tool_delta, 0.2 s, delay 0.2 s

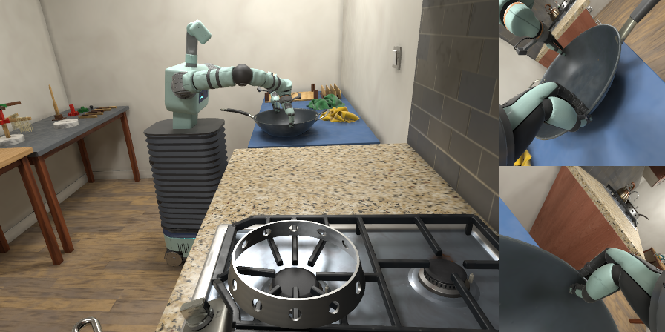R 171 462 1601, 1 100 1, 5 1 -100, 1, tips 13 27 104, 18 40 105, 6 40 103. L 119 464 1932, 0 100 -1, -27 1 96, 2, tips 13 -35 103, 15 -49 104, 4 -51 105. Base. Camera 547, -3 38 92, 100 7 0

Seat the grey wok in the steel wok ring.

R500500496499500500499t504533483i495476485m499494497 L500500496499500500498t504472483i502520490m500512494 B500500500
